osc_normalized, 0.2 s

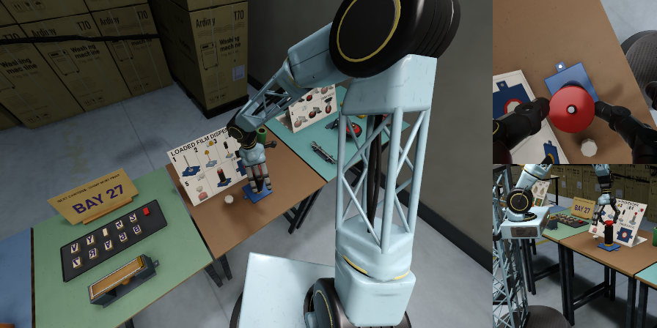R 552 247 987, 6 -25 -97, -97 -25 0, 51, tips 0 -42 176, 30 94 176, 0 32 178, -30 95 176. Camera 15 216 1709, 61 10 -79, 16 -99 0

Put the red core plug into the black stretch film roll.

[-0.002, -0.003, -0.075, 0.000, 0.000, 0.000, 0.52, 0.000, 0.000, 0.000, 0.000, 0.000, 0.000, 0.000, 0.000, 0.000, 0.000, 0.000, 0.000]
